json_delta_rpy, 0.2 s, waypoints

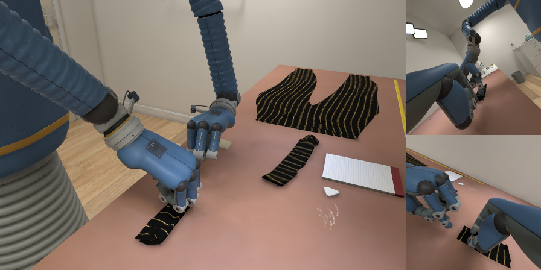R 618 100 25, -4 21 -98, 100 9 -2, 0, tips 27 57 198, 29 93 199, 11 70 115, -18 65 102. L 602 201 42, 11 -63 -77, -13 75 -64, 0, tips 37 -69 129, 32 -76 198, 10 -70 120, -19 -65 107. Camera 952 -403 521, -42 78 -46, 88 47 0

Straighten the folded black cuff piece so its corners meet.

{"right": {"position": {"x": -0.8, "y": -0.3, "z": -4.3}, "rotation": {"roll": 0.0, "pitch": -0.1, "yaw": 0.0}, "thumb": {"thumb_x": -0.5, "thumb_y": 2.0, "thumb_z": -0.5}, "index": {"index_x": 0.5, "index_y": -1.0, "index_z": 0.0}, "middle": {"middle_x": 0.0, "middle_y": 0.0, "middle_z": 1.1}, "ring": {"ring_x": 0.0, "ring_y": 0.4, "ring_z": 1.7}}, "left": {"thumb": {"thumb_x": 0.2, "thumb_y": -1.9, "thumb_z": -0.5}, "index": {"index_x": -0.3, "index_y": -0.9, "index_z": -0.1}, "middle": {"middle_x": 0.0, "middle_y": 0.0, "middle_z": -0.1}, "ring": {"ring_x": 0.8, "ring_y": 0.7, "ring_z": -0.4}}}
